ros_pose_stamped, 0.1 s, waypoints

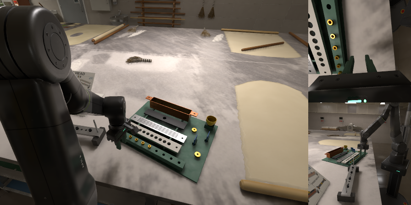R 300 -293 97, 4 2 -100, -28 96 1, 32. Base. Camera -111 -65 677, 53 -59 -61, -74 -67 0
pose: {position: {x: 0.2996, y: -0.2933, z: 0.0966}, orientation: {x: -0.139, y: 0.990, z: 0.005, w: 0.019}}
gripper: {position: 0.0317}
base: {forward: 0.0000, left: 0.0000, turn_left: 0.000}

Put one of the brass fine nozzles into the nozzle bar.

pose: {position: {x: 0.2369, y: -0.3427, z: 0.0889}, orientation: {x: -0.145, y: 0.989, z: 0.004, w: 0.017}}
base: {forward: 0.0002, left: -0.0006, turn_left: 0.000}
